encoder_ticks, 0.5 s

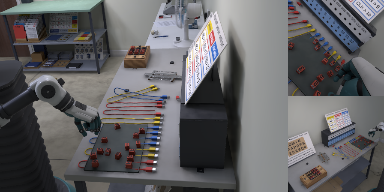R joints 7 42 112 35 -77 17, 470 -397 963, 0 0 -100, 100 -4 0, 14, tips 15 27 124, 15 67 125, 7 44 75, -10 40 66, -22 39 60. Torso joints 403. Base. Camera 583 -1281 1570, 9 87 -48, 99 -13 -7
2124,2526,3326,2443,1175,2243,14,15,27,124,15,67,125,7,44,75,-10,40,66,-22,39,60,403,0,0,2048

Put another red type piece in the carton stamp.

2078,2443,3236,2373,1281,2178,13,15,27,124,15,66,125,6,44,75,-10,40,66,-21,40,59,403,0,0,2048
